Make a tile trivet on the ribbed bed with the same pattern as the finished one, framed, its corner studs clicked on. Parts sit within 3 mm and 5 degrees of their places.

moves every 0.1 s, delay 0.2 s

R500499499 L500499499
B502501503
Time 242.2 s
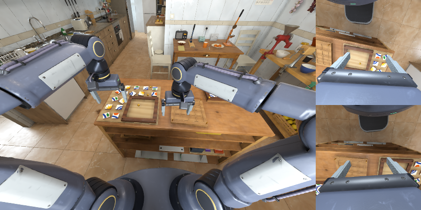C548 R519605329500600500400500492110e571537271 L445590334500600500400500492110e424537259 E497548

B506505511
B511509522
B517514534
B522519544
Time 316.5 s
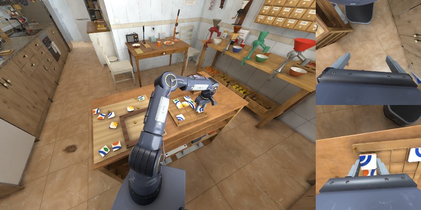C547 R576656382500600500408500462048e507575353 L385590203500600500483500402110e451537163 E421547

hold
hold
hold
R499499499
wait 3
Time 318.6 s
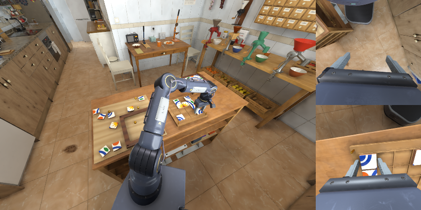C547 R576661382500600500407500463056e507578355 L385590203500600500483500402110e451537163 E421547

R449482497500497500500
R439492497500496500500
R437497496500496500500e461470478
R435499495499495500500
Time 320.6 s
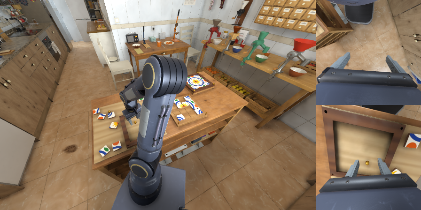C547 R458649346500600500425500434056e502538308 L385590203500600500483500402110e452537163 E421547

R454500455499496501500
R455500453499495500500
R456501453499495500500
R458506454499495501500
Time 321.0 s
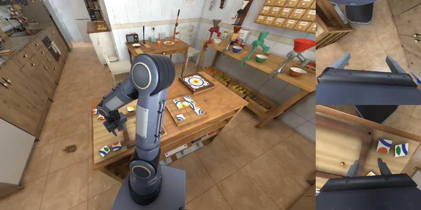C547 R438649327500600500430500429056e495538311 L385591203500600500483500402110e452537163 E421547

R461512456500495501500
R473517469500496500500
R486520483499497500500
R495514493
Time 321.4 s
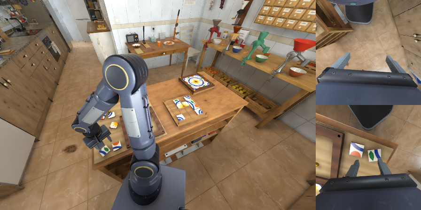C547 R421653308500600501436501424056e478538312 L385591203500600500483500402110e452537163 E421547

hold
hold
hold
hold
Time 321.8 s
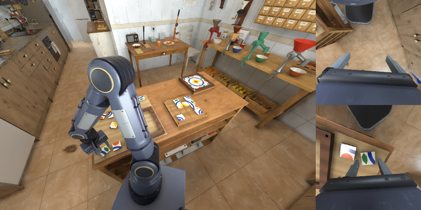C547 R419658305500600500437500422056e469539311 L385591203500600500483500402110e452537163 E421547

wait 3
R501500500
hold
hold
R501499500
R501505500
R501514500
R501518500
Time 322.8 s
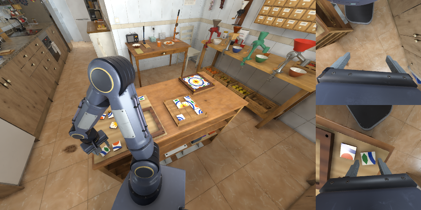C547 R419658305500600500437500422056e469539311 L385591203500600500483500402110e452537163 E421547

R501514500
R501508500
R501503500500500501500
R501500500
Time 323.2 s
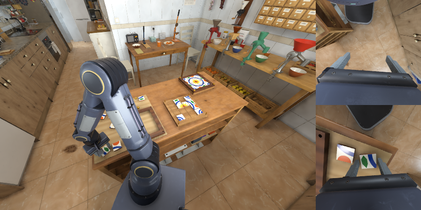C547 R419664305501600500437500422056e463541311 L385591203500600500483500402110e452537163 E421547

hold
R501499500500500500483
hold
hold
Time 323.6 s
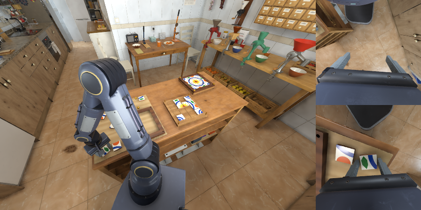C547 R419665305500600500437500422056e463541311 L385591203500600500483500402110e452537163 E421547

hold
hold
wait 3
R502481501
R505463505500501500500
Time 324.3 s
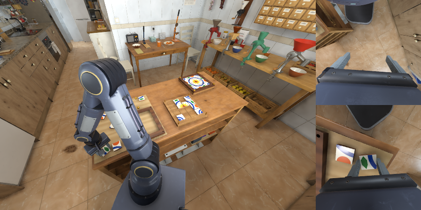C547 R419665306500600500437500422048e463541311 L385591203500600500483500402110e452537163 E421547

R517459519500506500500
R530465533500511500500
R540480544500517500500
R543494547501521499500
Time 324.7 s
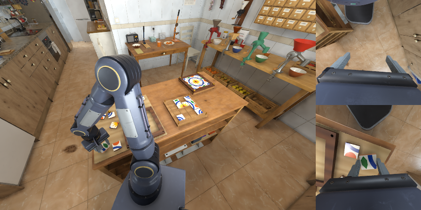C547 R422653309500600500434500425048e477538312 L385591203500600500483500402110e452537163 E421547

R545499549501523499500
R547500548500523500500
R548500546500522500500
R550500544501523499500
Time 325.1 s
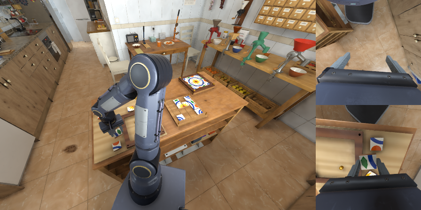C547 R439648329500600500415500447048e496538311 L385591203500600500483500402110e452537163 E421547

R552500542501523499500
R553500540501522500500
R556500537501523500500
R557499533500523499500
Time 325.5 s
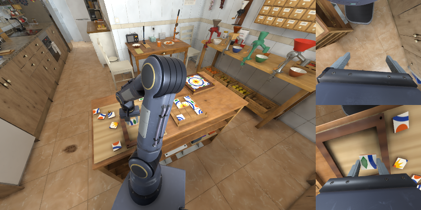C547 R459648348500600499403499478048e502538308 L385591203500600500483500402110e452537163 E421547

R559499529500522499500
R562500527501522499500
R563500522501522499500
R565500519500523499500
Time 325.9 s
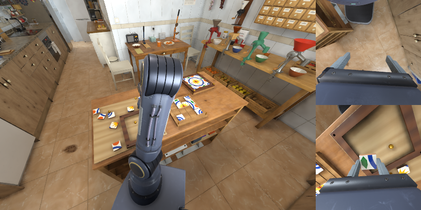C547 R483648363499600499401499511048e499537307 L385590203500600500483500402110e452537163 E421547

R566499515500523500500
R565499512501522500500
R565500509501522499500
R567500507500523499500
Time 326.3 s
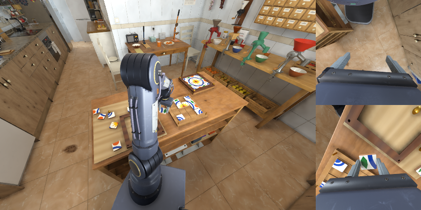C547 R511648372499600499410500544048e485540318 L385590203500600500483500402110e452537163 E421547

R566500504500523500500
R568500502501523500500
R567504501501523500500
R561510500500522499500
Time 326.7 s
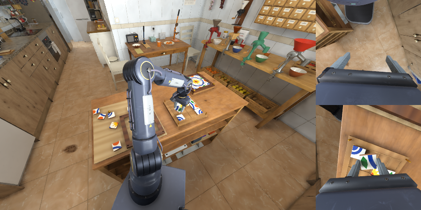C547 R538648376500600500429500571048e482552337 L385590203500600500483500402110e452537163 E421547

R541518499500519499500
R519522498501514499500e512523516
R507515498500508499500e504514509
R502505498500503500500e501505503
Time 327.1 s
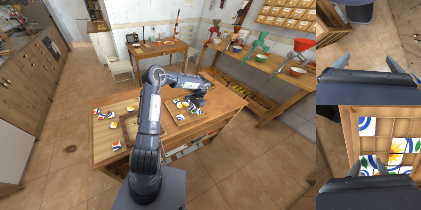C547 R562653377499600500455500589048e494567350 L385590203500600500483500402110e451537163 E421547

hold
hold
hold
hold
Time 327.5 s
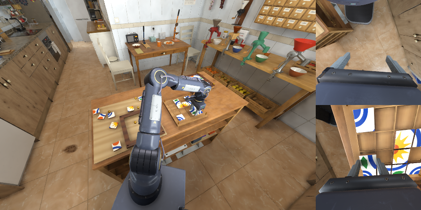C547 R564657377500600500461500592048e495571353 L385590203500600500483500402110e452537163 E421547

R499499499
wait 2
R500498498
hold
R500499499
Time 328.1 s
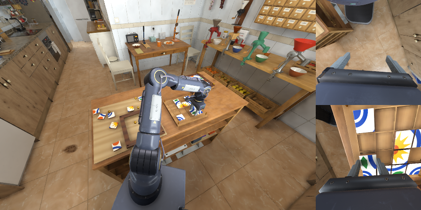C547 R564657377500600500461500592048e495571353 L385590203500600500483500402110e452537163 E421547

R500502499
R500507499500501500500
R500509499
R500508499
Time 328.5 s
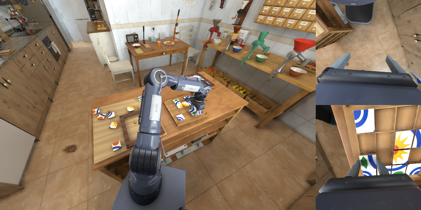C547 R564657377500600500461500592048e495571353 L385590203500600500483500402110e452537163 E421547

R500505499500500500510
R500502499500500500508
hold
hold
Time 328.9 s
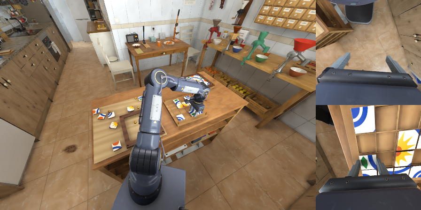C547 R564661377500600500462500593048e495572354 L385590203500600500483500402110e452537163 E421547

hold
hold
hold
hold
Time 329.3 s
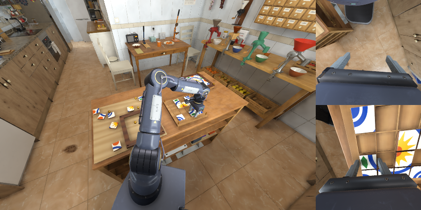C547 R564661377500600500462500593056e495572354 L385590203500600500483500402110e452537163 E421547

R496481499
R489465499
R468467500
R447483501500499500500
R435493502e460470473
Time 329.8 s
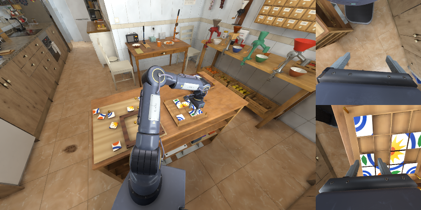C547 R560652377500600500462500593056e493568351 L385590203500600500483500402110e451537163 E421547

R434498501500499500500e465474471
R433499502e470476469
R434499502500499500500
R433500502500498501500
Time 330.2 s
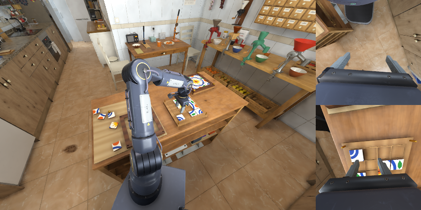C547 R533649377501600500461500592056e478555339 L385590203500600500483500402110e452537163 E421547

R432500502
R434499502499498500500e475493478
R433499502e470498481
R432500503500499501500e469501483
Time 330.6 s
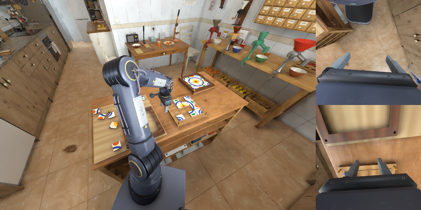C547 R505649378500600500459500591056e469547326 L385590203500600500483500402110e452537163 E421547

R434500502500499501500
R435499502500498501500
R434499502
R434499502
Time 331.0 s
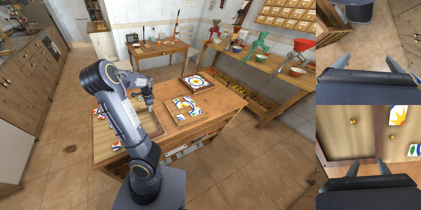C547 R476649379501600500458500591056e456547318 L385590203500600500483500402110e452537163 E421547

R436499502500499500500
R434499502500498500500e469516490
R434500502500498501500e470518491
R434500502
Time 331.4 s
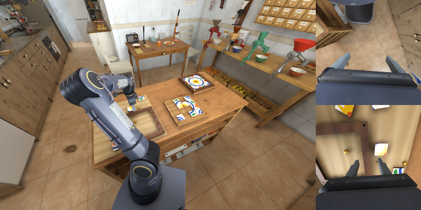C547 R447649380501600500456500590056e444551312 L385590203500600500483500402110e452537163 E421547

R436499502500499501500
R434499502500498500500
R435499503
R434499503500499501500
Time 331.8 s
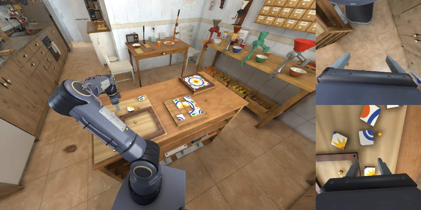C547 R419649380501600500454500589056e432559309 L385590203500600500483500402110e452537163 E421547

R437500503500499501500e479531507
R437505502
R441512502501499501500
R457518502501498501500
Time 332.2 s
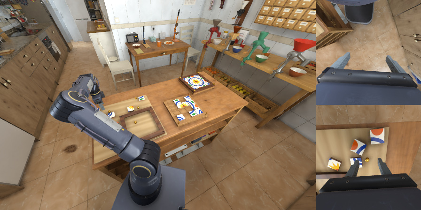C547 R390650381501600500453501588056e422571311 L385590203500600500482500402110e452537163 E421547

R478520501
R493512501500500501500
R499504500
hold
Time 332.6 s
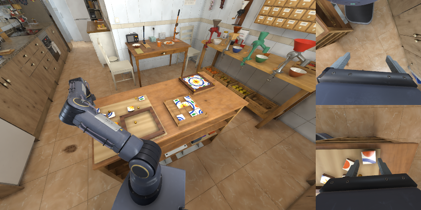C547 R375657381501600500451500587056e417584316 L385591203500600500483500402110e453537163 E421547

R501499500
hold
R501500500
R502509500
R502517500
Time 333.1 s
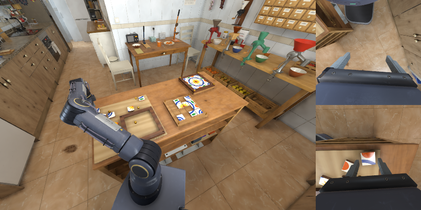C547 R374658381500600500451500587056e417585316 L385591203500600500483500402110e453537163 E421547

R502517500
R501511500
hold
R501500499
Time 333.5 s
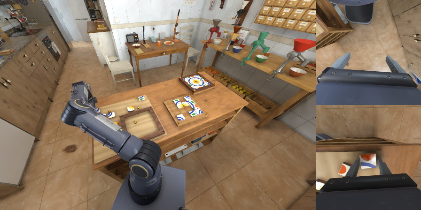C547 R375664381500600500451500587056e416587317 L385591203500600500483500402110e453537163 E421547

R501499499500499500483
hold
hold
hold
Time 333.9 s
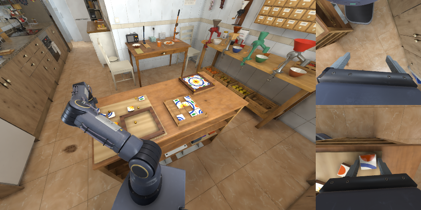C547 R375665381500600500451500587056e416588317 L385591203500600500483500402110e453537163 E421547

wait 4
R502499499
hold
hold
hold
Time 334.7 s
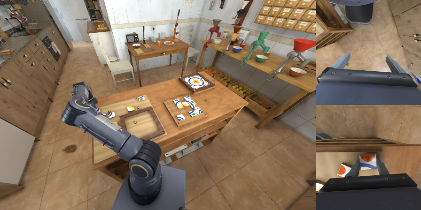C547 R375665381500600500451500587048e416588317 L385591203500600500483500402110e453537163 E421547

R503480500
R508462500e505484495
R525457500e510471490
R545466500500501500500e514464488
R559480502
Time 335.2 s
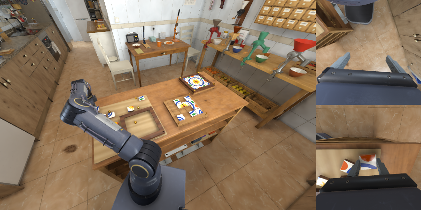C547 R376657381500600500451500587048e417584316 L385591203500600500483500402110e453537163 E421547

R563493502500501500500
R566499503500502500500
R567499503e519478500
R565499502500501499500
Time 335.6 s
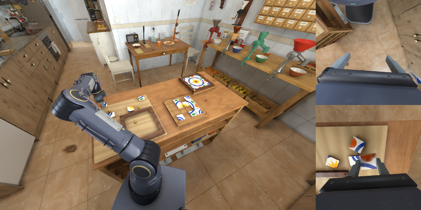C547 R398648383499600500452500588048e424569312 L385590203500600500483500402110e452537163 E421547

R565499502500501499500
R567499502
R567499503500502500500
R567499503e523489512
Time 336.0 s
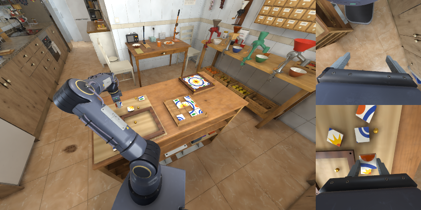C547 R427648385500600500454500589048e434559313 L385590203500600500483500402110e452537163 E421547

R565499502500501499500
R567499502500501499500
R566498502
R565499503500502500500
